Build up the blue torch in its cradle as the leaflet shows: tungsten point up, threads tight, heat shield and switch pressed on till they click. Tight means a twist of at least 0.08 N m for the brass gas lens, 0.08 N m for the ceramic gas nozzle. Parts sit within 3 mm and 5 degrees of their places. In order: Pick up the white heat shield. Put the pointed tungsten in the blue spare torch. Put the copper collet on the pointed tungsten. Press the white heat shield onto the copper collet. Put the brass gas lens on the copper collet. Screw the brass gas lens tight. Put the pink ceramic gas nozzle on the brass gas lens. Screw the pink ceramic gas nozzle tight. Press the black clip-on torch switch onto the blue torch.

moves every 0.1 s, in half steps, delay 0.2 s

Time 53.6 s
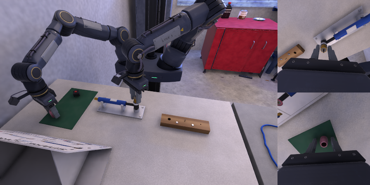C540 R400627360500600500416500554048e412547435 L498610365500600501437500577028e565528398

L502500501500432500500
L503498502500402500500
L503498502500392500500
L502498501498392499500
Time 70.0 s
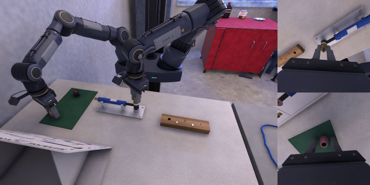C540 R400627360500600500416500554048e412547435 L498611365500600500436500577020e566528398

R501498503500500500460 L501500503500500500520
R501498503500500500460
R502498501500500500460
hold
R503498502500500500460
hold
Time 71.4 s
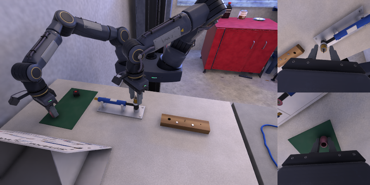C540 R400627360500600500416500554026e412547435 L498611365500600500436500577040e566528398

R501442503 L522438498495492501500
R505444503 L538462494487484502500
R524452502500494500500 L553482488482478504500
R546458503500486500500 L562492484479474504500
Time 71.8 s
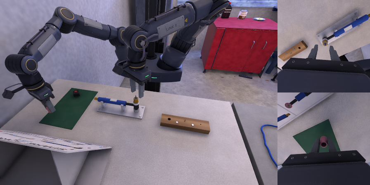C540 R400616360500600500416500554026e413542437 L502599364499600495432503573040e570522403

R570468506500480500500 L564496484479472504500
R590474508500474500500 L565496486479472504500
R599476508500472500500 L565498486479474504500
R600476506500472500500 L565496486479472504500
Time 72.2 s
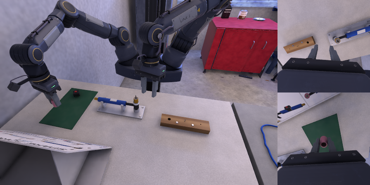C540 R415609361500600500409500541026e417536438 L515598361498598479418510556040e579515412

R600476506500472500500 L566496485479472504500
R596476509500472500500 L565496486479474504500
R599476508500470500500 L567496487477472503500
R597478507500472500500 L565494486479472504500
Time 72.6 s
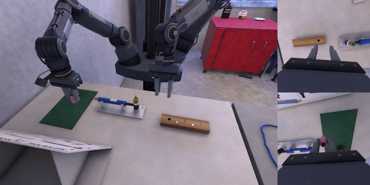C540 R437604362500600500402500520026e423530438 L529597357501593464408515536040e586510422

R595478508501472498500 L563494485479472504500
R597478507501472498500 L566496485477472503500
R595482508500472500500 L567496487479474504500
R595486508500470500500 L569494488479472504500
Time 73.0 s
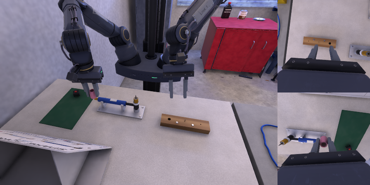C540 R458599363500600500400500498026e429528435 L544597354507586450402515513040e589507430

R588490507498472499500e526506474 L566494489477472503500
R587494506498472499500 L564494488477472503500
R584498506501472498500 L564494488479472504500
R581500507501472498500 L564494488479474504500
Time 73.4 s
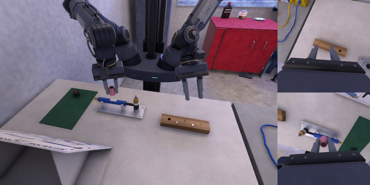C540 R478597364500600500403500476026e436528430 L559596350516577439401512489040e591505435

R581502507498472499500 L566494489479472504500
R577502507498474499500 L568494490479472504500
R548500504500484500500 L568494490477472503500
L562494492480474503500
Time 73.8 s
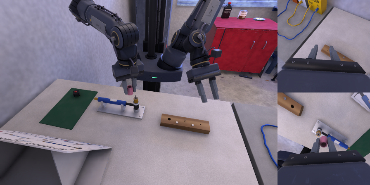C540 R496598365500600500410500456026e445530424 L573595347527568432406505468040e592505437

L536496497487484502500
hold
L499498502
hold
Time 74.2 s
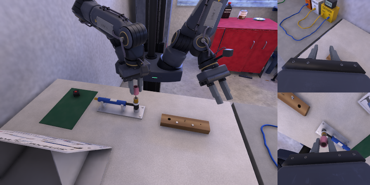C540 R498598365500600500411500454026e446530423 L582594346535562429410500456040e592505437

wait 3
R496500502 L498498503
hold
R498498503
hold
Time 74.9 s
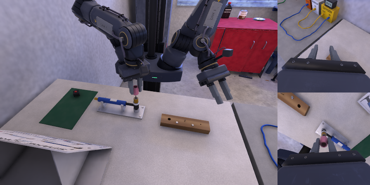C540 R498598365500600500411500454026e446530424 L582594346535562429410500456040e592505437

hold
L499498502
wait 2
R500510500
R501522498
R501528498 L499498502
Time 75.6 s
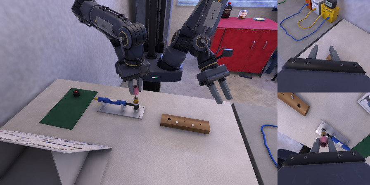C540 R498599365500600500411500454026e446530423 L582594346535562429410500456040e592505437

R499526502
R498518503
R498508503
R499502502
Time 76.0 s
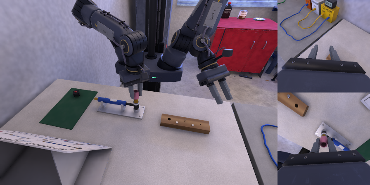C540 R498604365500600500411500454026e446532422 L582594346535562429410500456040e592505437

hold
R500500500
hold
R501500503
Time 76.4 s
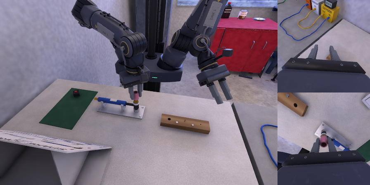C540 R498605365500600500411500454026e446532422 L582594346535562429410500456040e592505437

hold
R501500503
R499502502
hold
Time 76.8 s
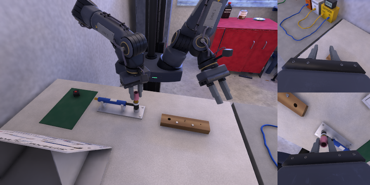C540 R498605365500600500411500454026e446533422 L582594346535562429410500456040e592505437

hold
hold
R499506502
R499514502
R499518502
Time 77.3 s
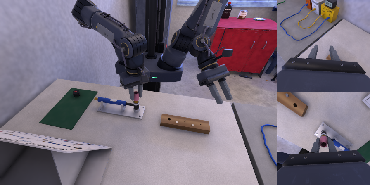C540 R498606365500600500411500454026e446533421 L582594346535562429410500456040e592505437

R499514502500506500500
R499508502500544500500
R499502502499584502500
R499502502499604502500
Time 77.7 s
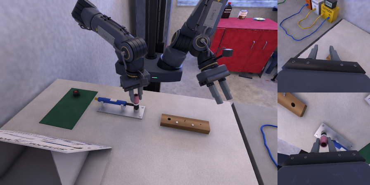C540 R498609365500600500409500459026e446533421 L582594346535562429410500456040e592505437

R499502502500608500500
R499502502500608500500
R501502503499606502500e517488507
R501502503499604502500
